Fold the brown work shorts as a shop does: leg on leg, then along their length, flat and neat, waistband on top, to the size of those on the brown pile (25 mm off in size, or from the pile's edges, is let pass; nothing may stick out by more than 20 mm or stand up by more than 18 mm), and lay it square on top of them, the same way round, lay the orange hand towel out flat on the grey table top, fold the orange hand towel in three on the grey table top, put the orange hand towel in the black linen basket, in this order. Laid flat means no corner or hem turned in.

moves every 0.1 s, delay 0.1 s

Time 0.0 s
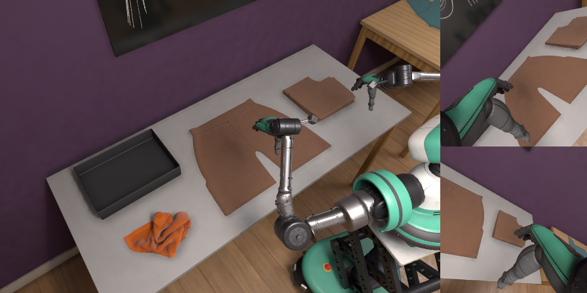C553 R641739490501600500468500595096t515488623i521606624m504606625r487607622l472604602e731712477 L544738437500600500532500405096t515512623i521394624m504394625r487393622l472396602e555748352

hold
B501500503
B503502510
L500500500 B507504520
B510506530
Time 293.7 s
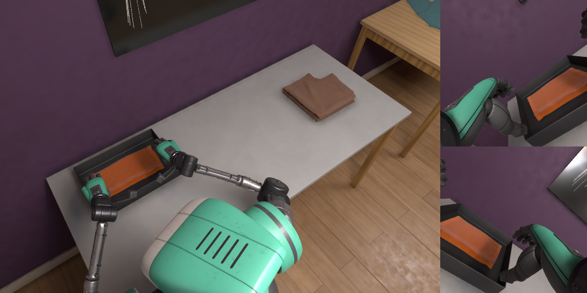C553 R442771436471590534444456570080t515499624i521594626m504594625r487594622l472594608e549770397 L389769398477590538548544424079t515501624i521406625m504406626r488406622l472404607e400779288

R519489480505500503500 L509489472505500503500
R517491482504500503500 L507491476504500503500
R514494485503499502500 L506493481503499502500
R508497492502500501500e511496499 L504496489
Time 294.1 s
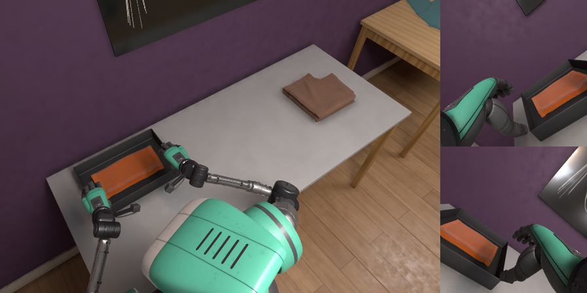C553 R449767428467586539445449567080t515499624i521594626m504594625r487594622l473593608e557770394 L392765388473586544546551427080t515501624i521406625m504406626r488406622l472404607e400780278

hold
R500500500500500500500
L499501500
R500500500
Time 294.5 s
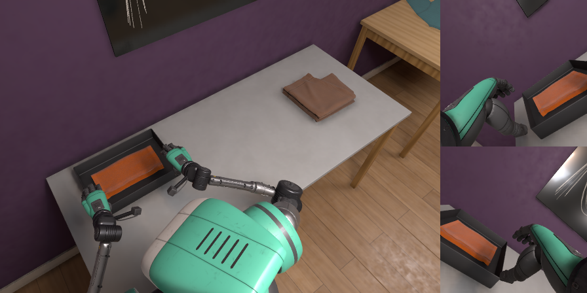C553 R449766428467586540446448566080t515499624i521594626m504594625r487594622l473593608e558769394 L392765387473586543547551428080t515501624i521406625m504406626r488406622l472404607e400780277

hold
hold
hold
hold
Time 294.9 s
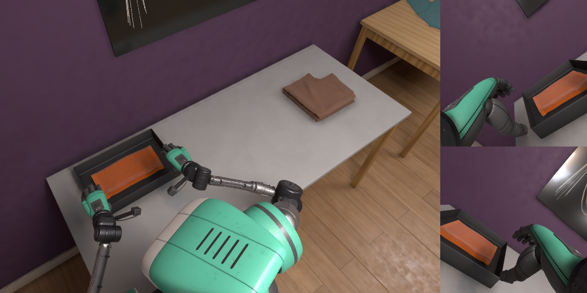C553 R449766428467586540446449566080t515499624i521594626m504594625r487594622l473593608e558769394 L392765387473586543547551428080t515501624i521406625m504406626r488406622l472404607e400780277

hold
hold
hold
hold
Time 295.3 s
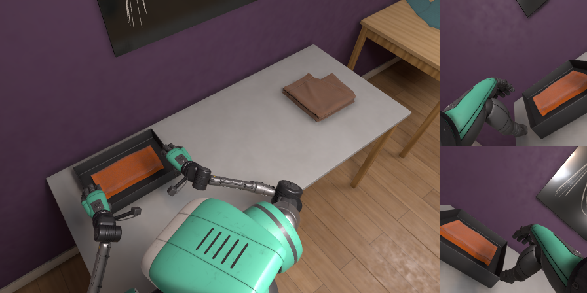C553 R449766428467586540446449566080t515499624i521594626m504594625r487594622l473593608e558769394 L392765387473586543547551428080t515501624i521406625m504406626r488406622l472404607e400780277

hold
hold
hold
hold
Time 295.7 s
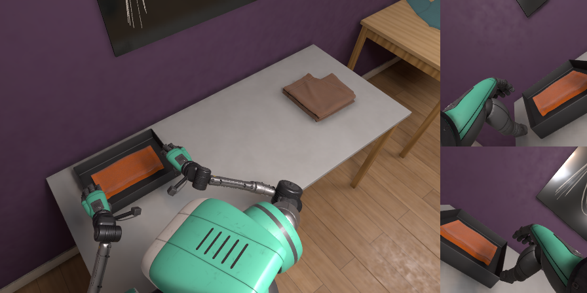C553 R449766428467586540446449566080t515499624i521594626m504594625r487594622l473593608e558769394 L392765387473586543547551428080t515501624i521406625m504406626r488406622l472404607e400780277

done
